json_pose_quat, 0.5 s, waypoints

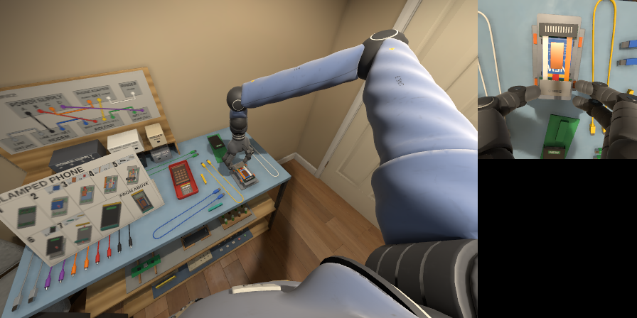R 696 -170 71, 0 0 -100, -27 96 0, 55, tips 0 -40 165, 15 39 167, -15 38 167. Base. Head -15 45. Camera 135 -27 695, 68 -17 -71, -25 -97 0
{"arm": {"position": [0.696, -0.170, 0.071], "rotation": [0.001, 0.135, -0.991, -0.001], "gripper": 0.055, "thumb": [0.000, -0.040, 0.165], "index": [0.015, 0.039, 0.167], "middle": [-0.015, 0.038, 0.167]}, "base": [0.000, 0.000, 0.000], "head": [-0.254, 0.788]}

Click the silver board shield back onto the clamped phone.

{"arm": {"position": [0.695, -0.166, 0.074], "rotation": [-0.001, 0.135, -0.991, 0.003], "index": [0.015, 0.038, 0.167]}}
